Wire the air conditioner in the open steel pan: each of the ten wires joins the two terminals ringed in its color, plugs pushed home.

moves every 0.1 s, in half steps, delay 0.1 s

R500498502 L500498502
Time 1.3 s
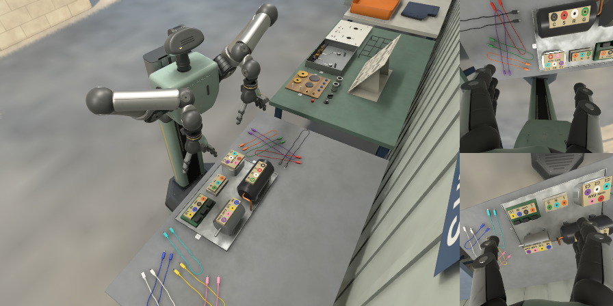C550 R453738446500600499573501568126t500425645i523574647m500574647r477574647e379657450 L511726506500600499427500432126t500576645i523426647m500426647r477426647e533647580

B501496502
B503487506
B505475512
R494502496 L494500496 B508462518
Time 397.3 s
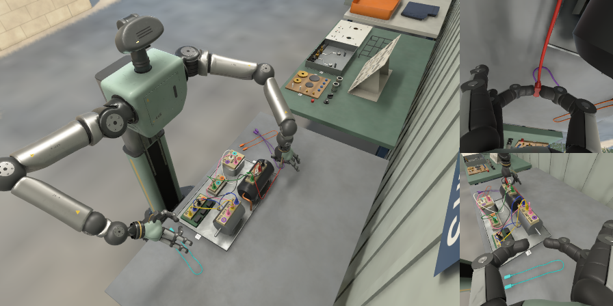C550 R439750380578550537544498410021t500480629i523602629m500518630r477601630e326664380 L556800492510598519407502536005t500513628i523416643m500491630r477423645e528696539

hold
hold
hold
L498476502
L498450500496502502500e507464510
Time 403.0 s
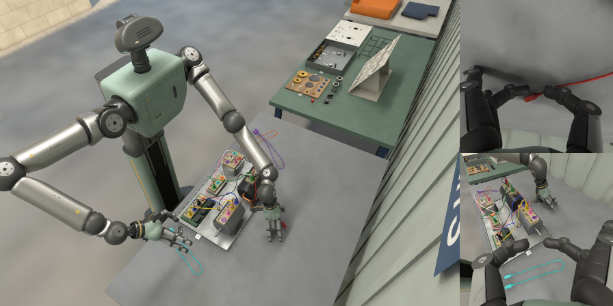C550 R439750381578550537544498410021t500480629i523602629m500518630r477601630e326665380 L539811410526596492520502598027t500523629i523407637m500479630r477410639e492725490

Lt500511504i500490491m500489503r500491493
Lt500512508i500489490m500489507r500493494
Lt500513512i500496497m500488511
Lt500511513i500501501m500490513
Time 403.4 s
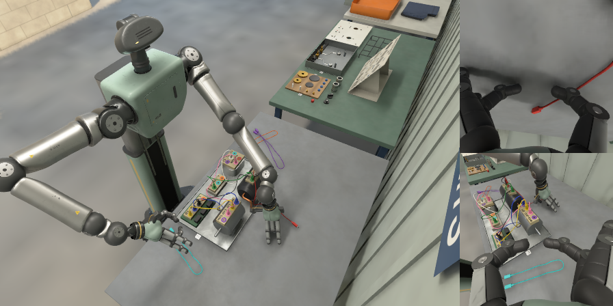C550 R439750380578550537544498410021t500480629i523602629m500518630r477601630e326664380 L539811410527596494520501598049t500534632i523396627m500468633r477400631e492725490

Lt500512510i500504504m500488510
Lt500512506i500503503m500488507
Lt500512503m500488505
Lt500509500m500490502
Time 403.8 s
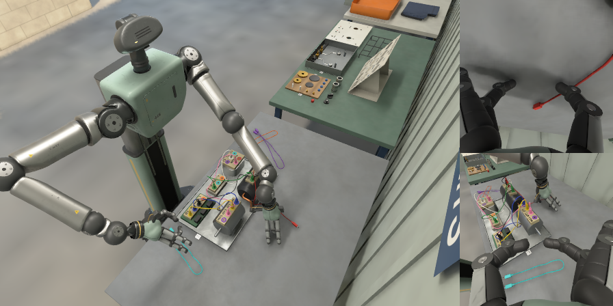C550 R438750381579549537544498410021t500480629i523602629m500518630r477601630e326665380 L539808410527596494520501598072t500545644i523397628m500455646r477398629e492724489

Lt500516500m500495501
Lt500508500m500496500
Lt500501500m500498500
Lt500494500
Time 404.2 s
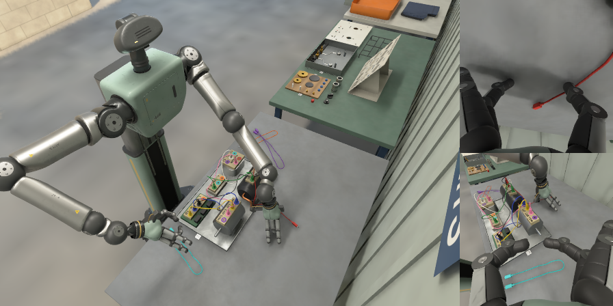C550 R439750381579550537544498410021t500480629i523602629m500518630r477601630e326665380 L539809410527596492521502598086t500558645i523397629m500454647r477398629e493725490

Lt500493500m500503500
Lt500489500i500502501m500509500r500502502
L500510508t500489500i500505505m500511500r500505505
L501498510t500491501i500506505m500508501r500506505
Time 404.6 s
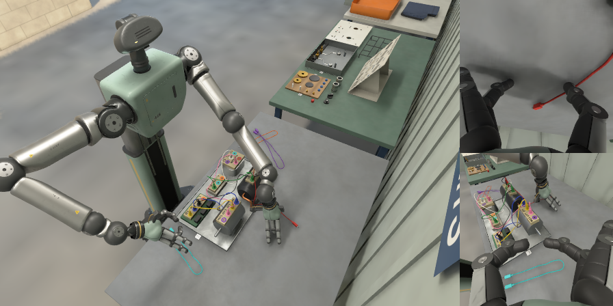C550 R439750381579549537544498410021t500480629i523602629m500518630r477601630e326665380 L539809410527596493521502598084t500556645i523398630m500454646r477398629e492724490

L499482510502498500500i500506505m500505501r500506505
L498466506t500498500i500506504
L498458504t500502500i500494495m500491501r500494495
L498472506m500491500
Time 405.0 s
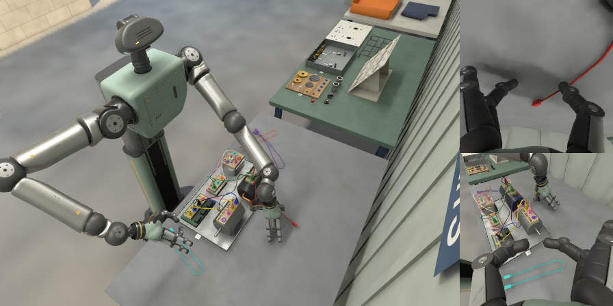C550 R439750380578550537544498410021t500480629i523602629m500518630r477601630e326665380 L539806410527596494520500598069t500548645i523405635m500461646r477404635e494725491

hold
L498498502
hold
hold
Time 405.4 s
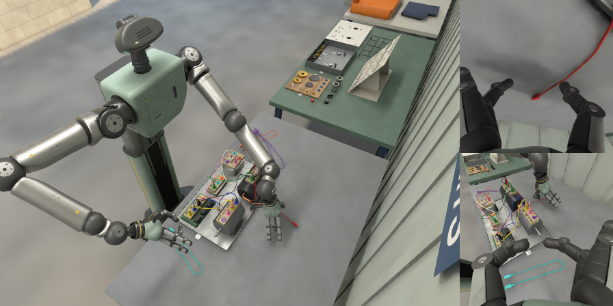C550 R439750380578550537544498410021t500480629i523602629m500518630r477601630e326664380 L539802411527596494520500598079t500549645i523398629m500452647r477398630e494725492

hold
L498496504
L498496506
hold
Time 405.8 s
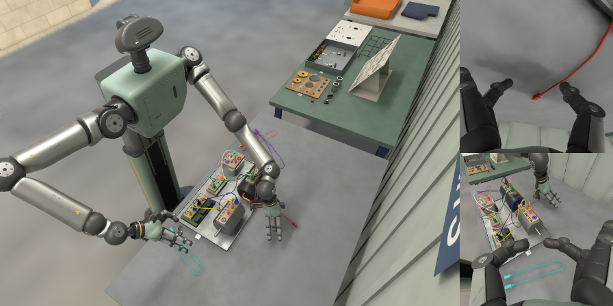C550 R439750380578550537544498410021t500480629i523602629m500518630r477601630e326664380 L539802411527596494520500598080t500550645i523397629m500452646r477398630e494725492

L498498504
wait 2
L498474508498522494500t500496499m500504500
L499448514493544486500t500492495m500507496
L501434520483550489500t500489490m500510491e542526576
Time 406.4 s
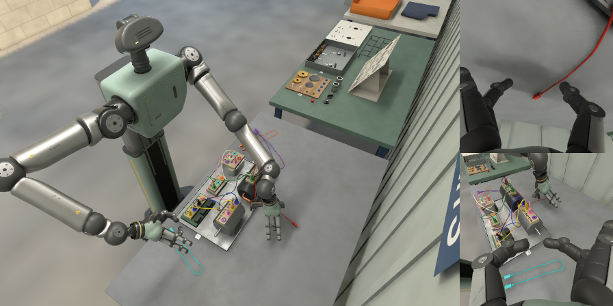C550 R439750380578549537544498410021t500480629i523602629m500518630r477601630e326664380 L539798411530595490530501595076t500548645i523397629m500454646r477398630e497729498

L501428520474550497500t500491489m500511487
L499422520467542510500t500491488m500510488
L499412522463534518500t500491491m500510492
L503404526465522526500t500493494m500510496
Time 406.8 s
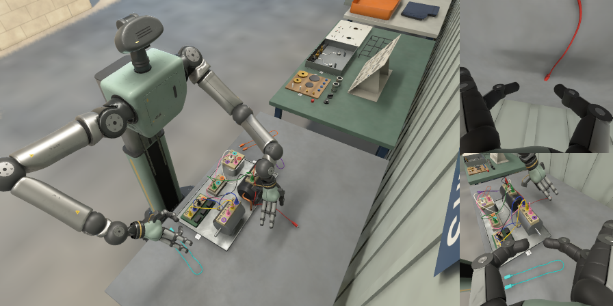C550 R439750381578550537544498410021t500480629i523602629m500518630r477601630e326664380 L539785414525591466557515581053t500537635i523397629m500467634r477398630e504732512

L506404532470514530500m500510499e539478548
L506422540478506529500t500497500m500505500e545466552
L507440554484502527500t500497501m500505500e544468562
L510450578486496527500t500494502m500504500e539472586
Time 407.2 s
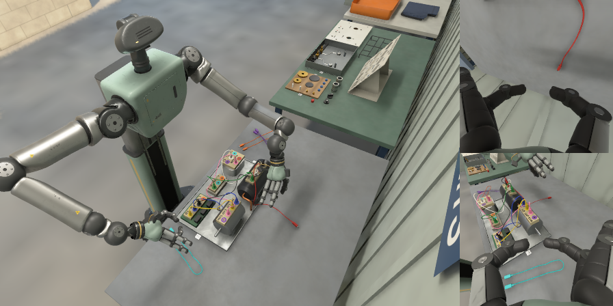C550 R439750380578549537544498410021t500480629i523602629m500518630r477601630e326665380 L539764421502582443560544567034t500529628i523397629m500477631r477398629e514728529

L512454597486492529500t500494501e534472610
L515450615488488529500e534458630
L515450623495484524500t500496500e528442633
L515446629503482518500t500497500e526418631
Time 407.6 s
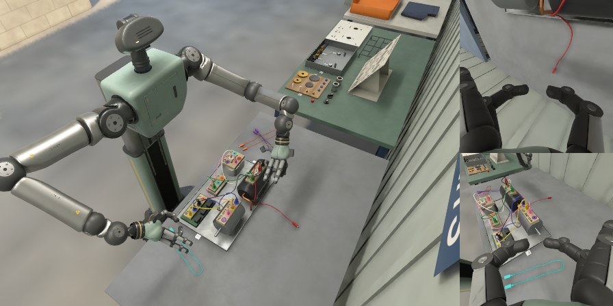C550 R439750381578550537544498410021t500480629i523602629m500518630r477601630e326664380 L541754443491576436546560565025t500524629i523397629m500481631r477398629e520719556

L513450625511484511500t500500499m500503499e517406615
L515448625518486505500t500498498i500502502m500506497r500502502e510394600
L517446627524486503500t500500499i500500499m500501500r500500499e501392586
L515448625524486503500t500498500m500498501e490398577
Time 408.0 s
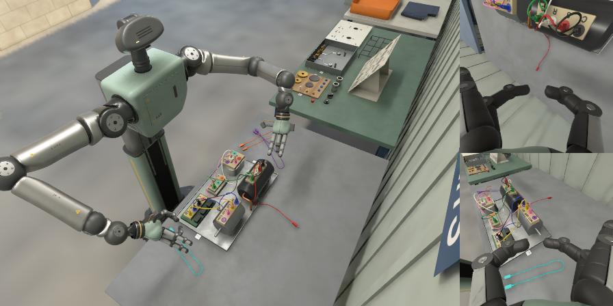C550 R439750381578550537544498410021t500480629i523602629m500518630r477601630e326664380 L544745466493580441535558574021t500522629i523398629m500483630r477398630e522704575

L515452619520488503500t500499501e482412567
L514454607514488503500i500496496r500496496e475428562
L511462592510488503500i500496496r500496496e473446552
L508472572506490502500r500496496e476464543
